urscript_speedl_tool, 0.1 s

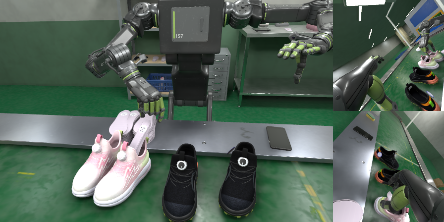R -64 363 658, -2 100 -3, 85 1 -53, 34, tips 15 13 124, 15 82 125, 6 43 74, -10 40 66, -21 39 60. L 354 218 636, -50 77 -39, 62 63 46, 96, tips 15 36 106, 21 -130 107, 4 -130 108, -13 -131 104, -31 -124 84. Camera 513, -1 46 89, 100 3 0

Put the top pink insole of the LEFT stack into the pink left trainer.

speedl(in_tool([-0.076, 0.002, 0.069, 0.01, -0.15, 0.00]), a=5) # right
rq_move(157) # right
set_thumb([0.000, 0.000, 0.000]) # right
set_index([0.000, 0.000, 0.000]) # right
set_middle([0.000, 0.000, 0.000]) # right
set_ring([0.000, 0.000, 0.000]) # right
set_little([0.000, 0.000, 0.000]) # right
speedl(in_tool([0.000, 0.000, 0.000, 0.00, 0.00, 0.00]), a=5) # left
rq_move(0) # left
set_thumb([0.000, 0.000, 0.000]) # left
set_index([0.000, 0.000, 0.000]) # left
set_middle([0.000, 0.000, 0.000]) # left
set_ring([0.000, 0.000, 0.000]) # left
set_little([0.000, 0.000, 0.000]) # left
